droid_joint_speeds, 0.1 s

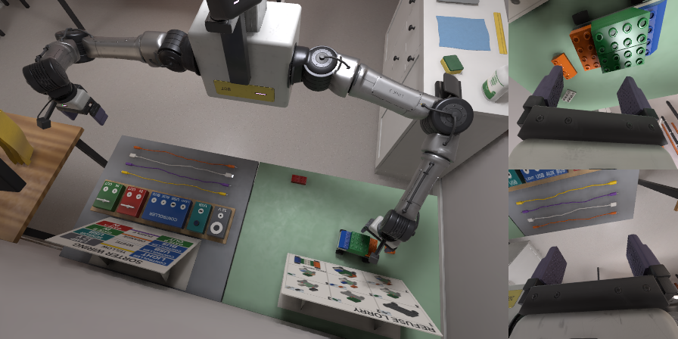R joints -1 87 29 126 105 -114 39, 315 -449 435, 0 0 -100, 0 -100 0, 94. L joints 78 80 -105 96 84 -63 -13, 417 536 122, 0 0 -100, -52 -85 0, 84. Torso joints 376. Camera 689 230 1110, -40 -16 -90, -23 97 -7

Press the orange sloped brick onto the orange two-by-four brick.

[0.00, -0.03, 0.00, 0.01, -0.02, -0.02, 0.00, 0.00, 0.04, 0.02, -0.15, -0.32, 0.16, 0.13, -1.51, 0.10, 0.008]
